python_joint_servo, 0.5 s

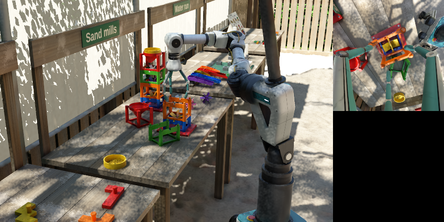R joints 72 128 -54 111 -69 92 90, 271 -556 197, -1 -1 -100, 18 98 -1, 107, tips 0 -60 200, 52 30 200, -52 30 200. Torso joints 172. Base. Camera 1251 1400 903, -41 -85 -34, -90 43 0
arm.servo_j([1.260, 2.240, -0.940, 1.946, -1.212, 1.613, 1.569])
arm.gripper.move(0.107)
arm.move_thumb(0.000, -0.060, 0.200)
arm.move_index(0.052, 0.030, 0.200)
arm.move_middle(-0.052, 0.030, 0.200)
torso.move(0.172)
base.move(0.000, 0.000, 0.000)

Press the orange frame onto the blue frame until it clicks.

arm.servo_j([1.349, 2.235, -1.018, 1.908, -1.256, 1.631, 1.147])
arm.gripper.move(0.108)
